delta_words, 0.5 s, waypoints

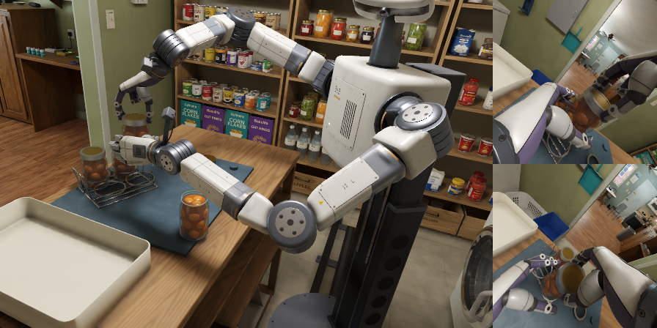R -284 352 940, 0 100 0, -98 0 22, 65, tips 15 7 125, 24 87 126, 6 88 125, -10 43 56, -22 42 51. L -278 411 919, -22 25 94, 97 0 23, 95, tips 15 9 124, 21 -101 126, 4 -102 126, -13 -103 122, -28 -102 104. Base. Camera 623, 4 45 89, 100 -8 0

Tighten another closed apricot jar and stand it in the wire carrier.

R right 1 up 3 away 1 tipaway 0 close 16t502532495i498485499m500483497r500500500l501499501 L left 3 down 4 away 17 tipaway 0 close 1t500500500i500499500m500500500r500500500l499499500
